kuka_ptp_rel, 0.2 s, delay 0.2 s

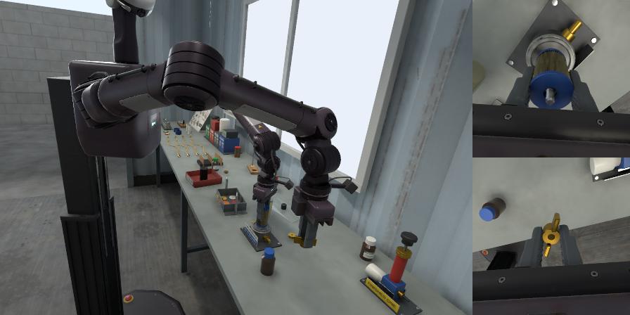R joints 112 38 -131 75 -69 23 -66, 580 -324 243, 0 0 -100, 19 -98 0, 20. L joints 91 2 -121 67 -61 12 123, 533 8 111, 0 0 -100, -57 -82 0, 42. Torso joints 828. Base. Camera 360 -848 626, 6 94 -32, 100 -4 7

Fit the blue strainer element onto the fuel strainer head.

R: PTP_REL {A1 -0.03, A2 -0.05, A3 -0.02, A4 -0.11, A5 0.01, A6 0.05, A7 -0.05}
R: GRIP(1.4)
L: PTP_REL {A1 -0.14, A2 -0.07, A3 -0.02, A4 -0.04, A5 0.05, A6 -0.09, A7 0.04}
L: GRIP(32.6)
